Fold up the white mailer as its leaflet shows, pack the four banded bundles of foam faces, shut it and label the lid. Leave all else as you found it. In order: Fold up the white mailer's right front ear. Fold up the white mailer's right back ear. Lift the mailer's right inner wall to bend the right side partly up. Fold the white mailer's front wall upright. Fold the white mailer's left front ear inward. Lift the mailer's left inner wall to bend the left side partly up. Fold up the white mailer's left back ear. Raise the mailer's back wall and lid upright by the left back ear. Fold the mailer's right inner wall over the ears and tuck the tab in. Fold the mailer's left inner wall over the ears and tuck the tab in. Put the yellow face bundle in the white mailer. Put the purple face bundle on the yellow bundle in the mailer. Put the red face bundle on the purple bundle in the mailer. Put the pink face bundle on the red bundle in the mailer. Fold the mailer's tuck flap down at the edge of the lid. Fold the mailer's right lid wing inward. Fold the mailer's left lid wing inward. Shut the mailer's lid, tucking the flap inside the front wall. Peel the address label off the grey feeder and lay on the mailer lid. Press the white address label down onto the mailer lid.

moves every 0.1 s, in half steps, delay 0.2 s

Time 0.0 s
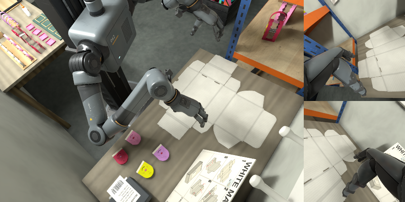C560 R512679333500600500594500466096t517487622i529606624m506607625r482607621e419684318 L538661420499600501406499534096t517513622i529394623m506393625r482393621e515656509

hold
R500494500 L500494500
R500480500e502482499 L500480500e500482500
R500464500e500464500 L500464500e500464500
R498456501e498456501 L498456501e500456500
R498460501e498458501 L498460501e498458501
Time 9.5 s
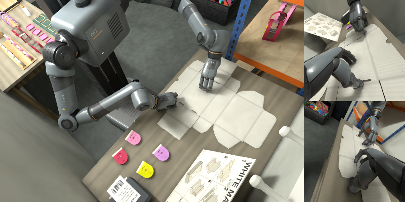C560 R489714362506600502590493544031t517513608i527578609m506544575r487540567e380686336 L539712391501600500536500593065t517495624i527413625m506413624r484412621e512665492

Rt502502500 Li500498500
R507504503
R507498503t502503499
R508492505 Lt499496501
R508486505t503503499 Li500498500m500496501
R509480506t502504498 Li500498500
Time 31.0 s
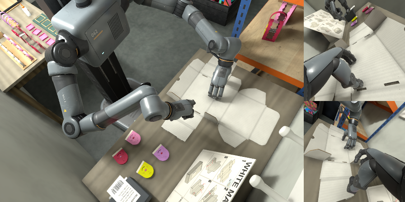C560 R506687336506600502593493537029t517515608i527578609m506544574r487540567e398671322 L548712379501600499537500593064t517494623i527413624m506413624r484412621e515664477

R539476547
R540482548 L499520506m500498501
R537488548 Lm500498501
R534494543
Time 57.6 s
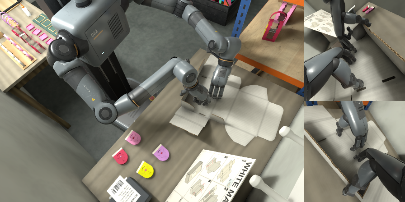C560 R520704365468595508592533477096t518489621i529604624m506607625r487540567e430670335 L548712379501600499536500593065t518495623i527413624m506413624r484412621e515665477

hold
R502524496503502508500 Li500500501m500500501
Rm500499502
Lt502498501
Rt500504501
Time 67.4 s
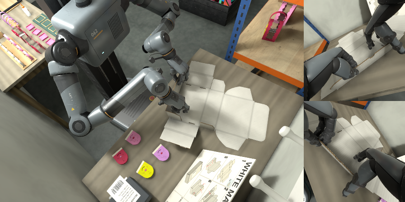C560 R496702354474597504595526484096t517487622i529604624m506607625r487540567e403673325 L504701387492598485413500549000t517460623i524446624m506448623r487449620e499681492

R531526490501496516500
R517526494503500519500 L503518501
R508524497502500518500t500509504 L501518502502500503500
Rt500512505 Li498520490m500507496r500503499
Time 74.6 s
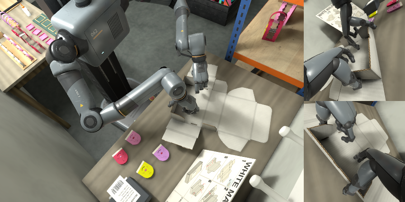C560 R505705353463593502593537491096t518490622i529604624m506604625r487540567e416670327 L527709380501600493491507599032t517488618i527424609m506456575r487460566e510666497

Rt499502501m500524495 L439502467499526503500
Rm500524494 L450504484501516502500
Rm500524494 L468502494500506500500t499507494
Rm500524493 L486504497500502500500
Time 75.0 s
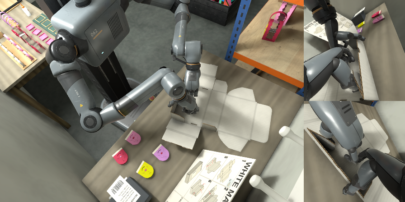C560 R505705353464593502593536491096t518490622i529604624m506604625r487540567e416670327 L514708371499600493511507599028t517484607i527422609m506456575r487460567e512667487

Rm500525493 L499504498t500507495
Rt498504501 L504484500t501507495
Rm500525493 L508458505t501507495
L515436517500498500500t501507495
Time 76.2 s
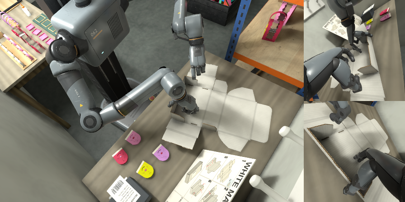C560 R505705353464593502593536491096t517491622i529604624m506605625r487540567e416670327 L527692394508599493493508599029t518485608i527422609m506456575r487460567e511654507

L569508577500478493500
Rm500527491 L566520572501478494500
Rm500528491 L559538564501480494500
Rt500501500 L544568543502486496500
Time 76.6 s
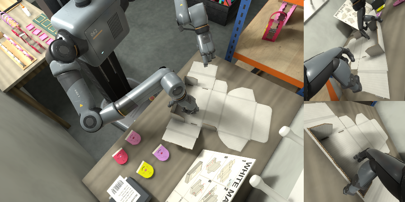C560 R505705353464593502593536491096t517491622i529604624m506605625r487540567e416670327 L539692409514599494479509597029t518485608i527422609m506456575r487460567e504646522

L525592517502492499500
Rm500521493 L511590498
Rm500521494 L505574492
Rm500520494 L504552495
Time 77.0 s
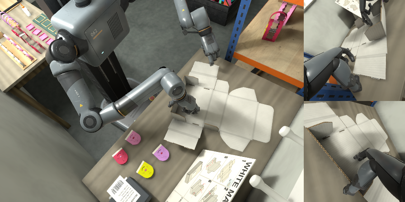C560 R505705352464593502593536491096t517492622i529604624m506611623r487540567e416670327 L547707420517598496469509594029t518485608i527422609m506456575r487460567e499647526

Rm500519495 L504534495
L501520490500500500500
Rm500518495 L498510482
Rm500517496 L496510474t500501500
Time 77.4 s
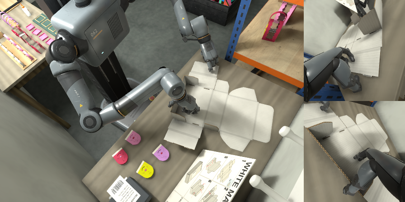C560 R505705352464593502593536491096t518492622i529604624m506611623r487540567e416670327 L547715419518598496469509595029t517485608i527422609m506456575r487460567e497655524

Rm500516496 L496508472
Rm500516497 L498508478t501501500
Rm500515497 L498510482t503499500
Rm500515497 L500510486498500501500
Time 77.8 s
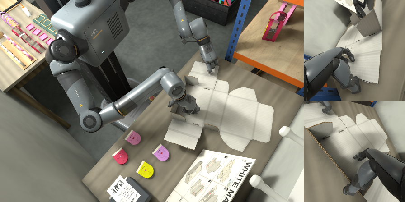C560 R505705352465593502593535491096t518491622i529604624m506611623r487540567e416670327 L546715416518598497469508595032t514487608i527422609m506456575r487460567e498658522

Rm500514497 Lt505497500
Lt506496499
Rm500513497 Lt507496499
Lt507495499
Rm500512497 Lt507495499
Lt508495499
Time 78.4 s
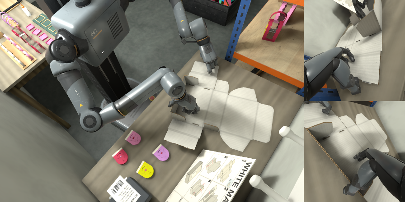C560 R506705353465594502593535490096t517491622i529604624m506610624r487540567e416670327 L546715416518598497469508595032t514488608i527422609m506456575r487460567e498658522

Rm500511498
Lt508494498
Rm500510498
Lt508494498
Rm500507499
R494530501m500504500
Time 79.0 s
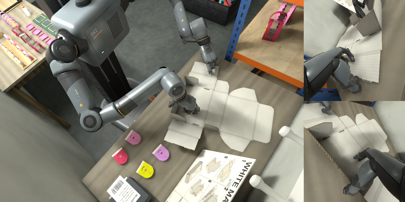C560 R506705352465594502593535490096t517491622i529604624m506611624r487540567e416670327 L546715416518598497469508595030t517485608i527422609m506456575r487460567e498658522

Rm500502501
Rm500501502 Lt506497499
Rm500499502 L496508490
Rm500498502 Lt505498499
Rt501501500m500497502
Rm500496503
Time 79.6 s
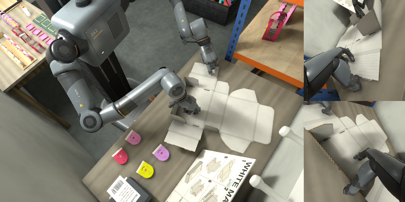C560 R506705352465594502593535490096t517491622i529604624m506614623r487540567e416670327 L546716416518598497470509595028t518484608i527422609m506456575r487460567e498658522

Rm500495503 L497502492t505499500
R492530503t501500501m500494503 L500492496
Rm500493503 L500484496t504499500
Rm500493503 L499480494t502499499
Rt501503501m500492503 L497474492
R490530504m500491503 L496466490t501500499
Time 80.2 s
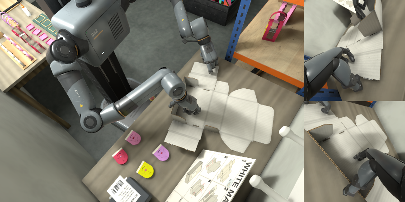C560 R506705352466594502593534490096t517489621i529604624m506612624r487540567e416670327 L546714416518598497469509595029t520484608i527422609m506456575r487460567e498657522

Rm500490503 L496458486
Rm500490503 L494452483t500501500
Rm500489503 L491446478
Rm500488503 L489444471t500501500
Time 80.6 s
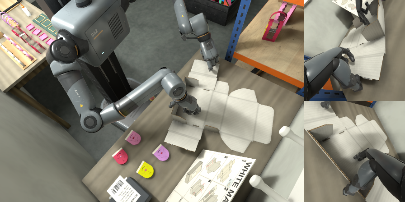C560 R507705352465594502593535491096t517490622i529604624m506611624r487540567e416670327 L546708415518598496469509595028t520484608i527422609m506456575r487460567e500654523

Rm500488503 L488444465t499500500
Rm500487503 L487446461t499500500
Rm500487503 L485450457t499500500
Rm500487503 L483454454
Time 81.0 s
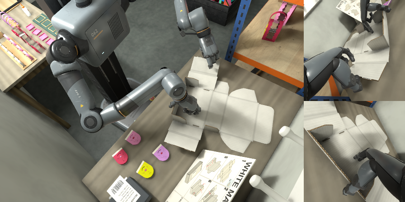C560 R507705352465594502593535491096t517490622i529604624m506610624r487540567e416670327 L544695409518598496469509595030t519485608i527422609m506456575r487460567e503652520

L481460448
R487528501m500488503 L480466442
R487528501 L480474442
L480480442
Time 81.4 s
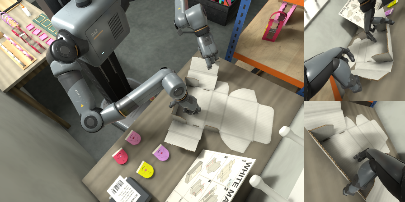C560 R507705352465594502593535491096t517490622i529604624m506606624r487540567e416670327 L540685399518598496469509595030t517485608i527422609m506456575r487460567e509653512

Rm500491503 L480488442
L481494443
L488498462
Rm500492503 L498498485
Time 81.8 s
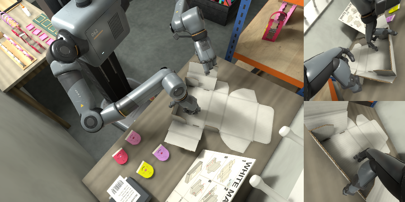C560 R507705352465594502593535491096t517490622i529604624m506606624r487540567e416670327 L535680387518598496469509595030t517485608i527422609m506456575r487460567e514656499

L508488495
L521474492
Rm500493502 L550484485
L579506483
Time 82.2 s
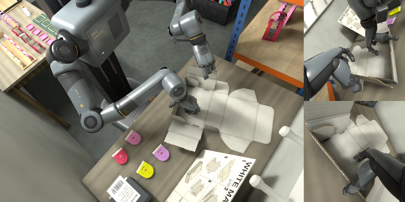C560 R507705352465594502593535491096t518490622i529604624m506606625r487540567e416670327 L534678382518598496469509595030t517485608i527422609m506456575r487460567e516656494

Rm500493502 L596522487
R489528502 L599532492
Rm500494502 L588548504
Rt500502500 L570566517
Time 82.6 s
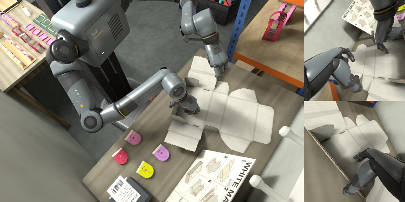C560 R507705352465594502593535491096t518490622i529604624m506606625r487540567e416670327 L546677380517598496469509595030t518485608i527422609m506456575r487460567e517655490

Rm500495502 L557580530
L547586534e488516522
L534592528
Rm500496502 L523594518
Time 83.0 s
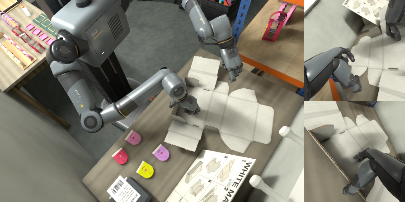C560 R507705352465594502593535491096t518491622i529604624m506605625r487540567e416670327 L564690384517598496469509595030t518485608i527422609m506456575r487460567e516657491

L511584507
L503568498
Rm500497502 L501546494
L501532494
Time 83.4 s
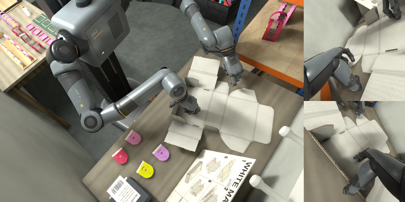C560 R507705352465594502593535491096t518491622i529604624m506605625r487540567e416670327 L569709389517598496469509595030t518485608i527422609m506456575r487460567e513662493

L498516489
Rm500498502 L496506482
L494506475
R488528500 L492506472
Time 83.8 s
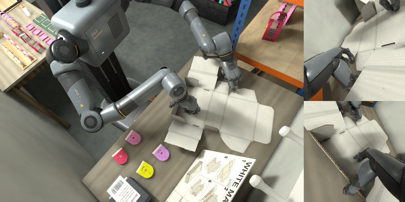C560 R507705352465594502593535491096t518491622i529604624m506606625r487540567e416670327 L568716388518598496469509595029t517485608i527422609m506456575r487460567e512665491

Rm500498502 L493506481
L496506490
Lt501500500
Rm500498502 Lt502500500
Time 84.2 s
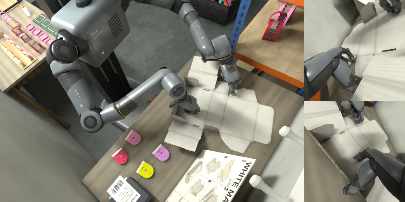C560 R506705352465594502593535491096t518491622i529604624m506606625r487540567e416670327 L567716384518598497469509595030t516486608i527422609m506456575r487460567e512666488

hold
hold
Lt503499500
hold
Rm500499501
Lt504499500
hold
hold
Lt504499500
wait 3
Lt504499500
hold
L497508492
Rm500499502
Lt504498499
hold
Lt505498499
hold
hold
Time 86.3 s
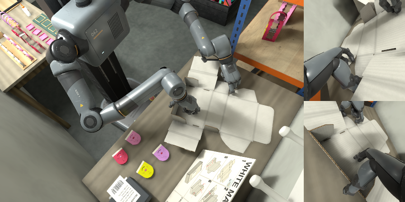C560 R506705352465594502593535491096t518491622i529604624m506607624r487540567e416670327 L567716384518598497469509595030t517485608i527422609m506456575r487460567e512666488

Lt504499500
hold
Rt499501500
hold
L496504490
L499498487
L499492484498498501500
Rt500501501 L498486485
L496480486t503499499
L495476484
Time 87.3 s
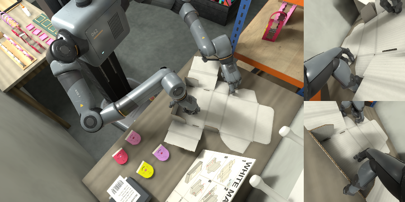C560 R506705352465594502593535491096t517491621i529604624m506606625r487540567e416670327 L568715384518598497469509595030t518486609i527422609m506456575r487460567e513666487

R492530503 L493472481t503498498
Rm500500501 L491466475
Rm500501501 L488464465
R489528502 L482466457
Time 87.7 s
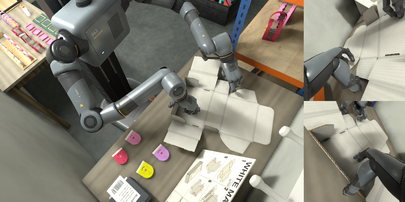C560 R506705352465594502593535490096t517490622i529604624m506606625r487540567e416670327 L567710382518598497469509595031t517487609i527422609m506456575r487460567e513664487

Rt501502500m500502501 L481472451
L482482445t503499499
Rm500502501 L481496443
L481508443
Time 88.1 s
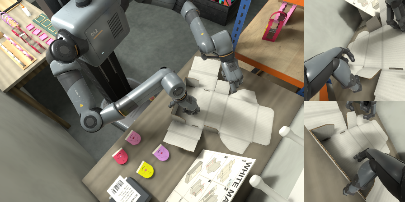C560 R506705352465593502593535490096t517490622i529604624m506606624r487540567e416670327 L565702375518598496469509595029t518485608i527422609m506456575r487460567e515663482

R492528503 L482512445500498500500t500501500
L484522449t499502500
Rt499501500 L486534455t498502500
L488544463
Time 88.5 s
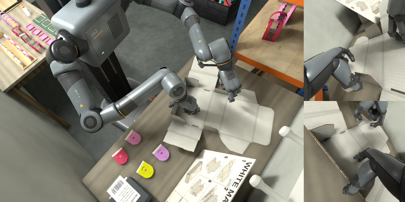C560 R506705352465594502593535491096t518491622i529604624m506606624r487540567e416670327 L561701365518598496469509594028t520483607i527422609m506456575r487460567e515664472

Rm500503501 L494546471t498501500
L498546482
L500540488t499501500
Rm500504501 L501524494t499501500
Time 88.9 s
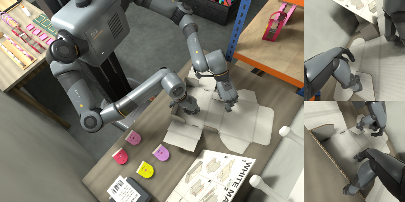C560 R506705352465594502593535490096t518491621i529604624m506606624r487540567e416670327 L557709356518598497468509594029t518485608i527422609m506456575r487460567e513667465

L502510499503502501500
Rt499501500 L505506504507508500500
L507502512512516500500
L509494518516524499500
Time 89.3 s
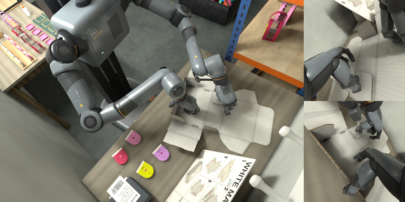C560 R506705352465594502593535490096t518491621i529604624m506606625r487540567e416670327 L557713355518598497469509595029t516485608i527422609m506456575r487460567e512668463

Rm500505501 L508484521521528499500t500501500
Rt499501501 L510484524524528501500
L511486529522528505500t501501500e519458497
Rm500506500 L513486539516528511500
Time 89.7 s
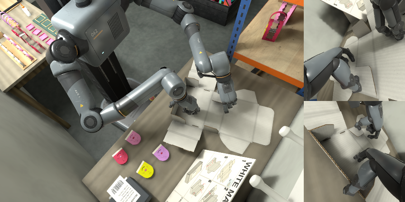C560 R506705352465594502593535490096t518491621i529604624m506606625r487540567e416670327 L557712358519598504481500598030t517486608i527422609m506456575r487460567e515662464

L515486547512526516500t501500500
L514490541507520519500
R492530503 L513494532505514516500t500499500
Rm500506500 L511498521503510512500
